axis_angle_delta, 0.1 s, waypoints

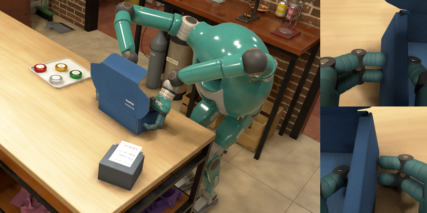R 657 -116 813, 69 25 -68, 21 -97 -13, 11, tips 0 -15 129, 12 13 131, -12 13 130. L 625 128 833, 56 5 -83, 8 -100 0, 13, tips 0 35 149, 12 5 124, -12 5 124. Base. Camera 1459 979 1716, -61 -58 -54, -75 64 15

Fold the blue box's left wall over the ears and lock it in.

right position: 0.2 -0.1 -0.9; rotation: -0.35 -0.91 -0.23 1.0; gripper: 1.1; thumb: 0.0 -0.1 0.0; index: 0.0 0.1 0.0; middle: 0.0 0.2 0.1
left position: 0.1 -0.6 -0.1; rotation: -0.84 0.51 -0.18 0.7; gripper: 0.0; thumb: 0.0 -0.2 0.0; index: 0.0 0.5 -0.2; middle: 0.0 0.5 -0.2
